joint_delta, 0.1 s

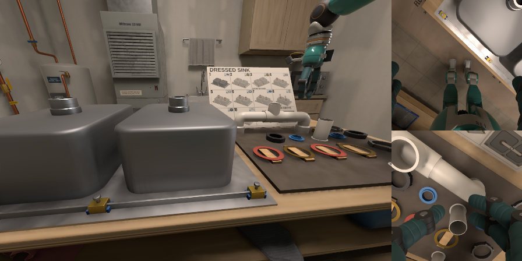R joints 70 127 -82 85 -60 76 -112, 237 -688 156, 0 1 -100, -12 -99 -1, 27, tips 0 -22 145, 12 21 147, -12 21 146. L joints 122 46 -66 77 -68 110 -25, 468 71 349, 0 0 -100, 0 -100 0, 126, tips 0 75 145, 12 -74 147, -12 -74 147. Torso joints 466. Base. Head -46 20. Camera 172 -67 196, 65 -67 -34, -72 -70 0

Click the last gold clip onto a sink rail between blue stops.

R487497411444548440438501t500500500i500500500m500500500 L500499500499500500500500
